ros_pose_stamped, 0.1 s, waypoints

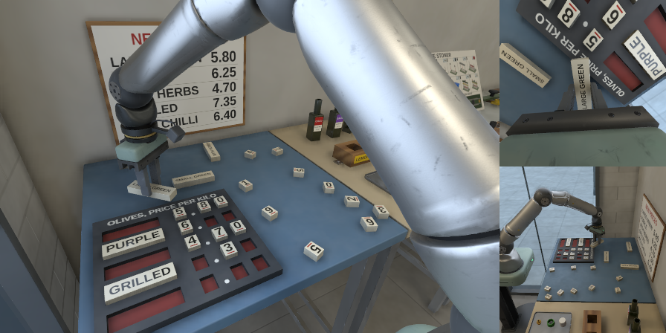R 604 214 60, 0 0 -100, -72 70 0, 29. Base. Camera 53 264 413, 76 -42 -50, -47 -88 2
pose: {position: {x: 0.6042, y: 0.2144, z: 0.0603}, orientation: {x: -0.389, y: 0.921, z: -0.001, w: 0.002}}
gripper: {position: 0.0291}
base: {forward: 0.0000, left: 0.0000, turn_left: 0.000}

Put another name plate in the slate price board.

pose: {position: {x: 0.5408, y: 0.2654, z: 0.0603}, orientation: {x: -0.666, y: 0.746, z: 0.000, w: -0.001}}
gripper: {position: 0.0192}
base: {forward: -0.0001, left: 0.0001, turn_left: 0.000}
